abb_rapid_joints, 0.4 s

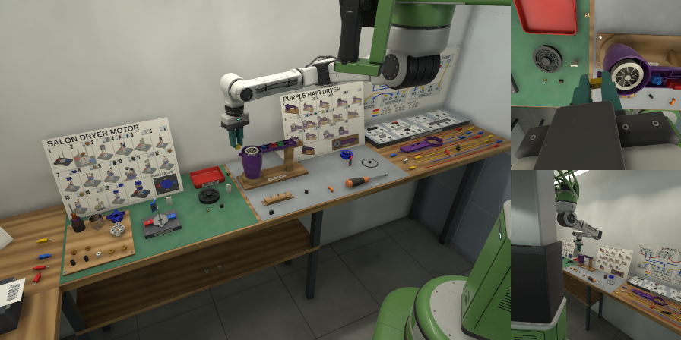R joints 44 72 -94 102 72 -89 84, 871 9 192, 1 0 -100, -44 -90 -1, 19. Torso joints 524. Base. Camera 263 938 793, 41 -73 -55, -88 -48 -3
MoveAbsJ [44.0,72.4,-93.9,101.6,71.6,-89.4,84.2], vmax, fine, tool0;
g_MoveTo 18.9;
Set_torso [523.8];
Set_base [0.0,0.0,0.0];

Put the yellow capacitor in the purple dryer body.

MoveAbsJ [60.3,72.9,-94.9,115.9,72.1,-92.9,90.3], vmax, fine, tool0;
g_MoveTo 0.0;
Set_torso [522.7];
Set_base [0.0,0.1,0.0];
